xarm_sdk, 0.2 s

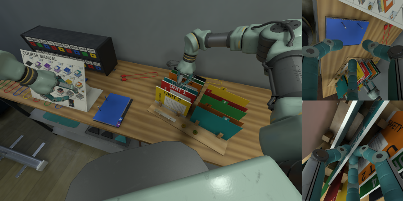R 553 -296 149, -11 11 -99, 66 -74 -16, 0, tips 0 -11 146, 5 4 146, -4 4 147. L 546 254 235, 30 -34 -89, 94 25 23, 40, tips 0 28 147, 24 -14 146, -24 -14 146. Base. Head -13 52. Camera 100 -17 652, 59 -14 -79, -23 -97 0
right.set_servo_cartesian([552.8, -295.6, 149.1, -171.0, 0.4, 41.8])
right.set_gripper_position(1)
right.move_thumb(0.0, -11.3, 146.3)
right.move_index(5.3, 4.3, 145.9)
right.move_middle(-4.3, 4.3, 146.5)
left.set_servo_cartesian([545.9, 253.9, 234.6, 165.7, 23.1, 99.3])
left.set_gripper_position(239)
left.move_thumb(0.0, 28.1, 146.7)
left.move_index(24.2, -14.0, 146.4)
left.move_middle(-24.2, -14.0, 146.4)
base.move(0.0, 0.0, 0.0)
head.move(-13.1, 52.1)

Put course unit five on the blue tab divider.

right.set_servo_cartesian([552.5, -295.2, 155.6, -171.7, 0.3, 41.8])
right.set_gripper_position(255)
right.move_thumb(0.0, 19.9, 123.8)
right.move_index(-28.4, -16.1, 110.1)
right.move_middle(30.8, -17.6, 108.8)
left.set_servo_cartesian([546.0, 254.0, 234.5, 165.7, 23.1, 99.3])
left.set_gripper_position(242)
left.move_index(24.3, -14.3, 147.0)
left.move_middle(-24.3, -14.3, 147.0)
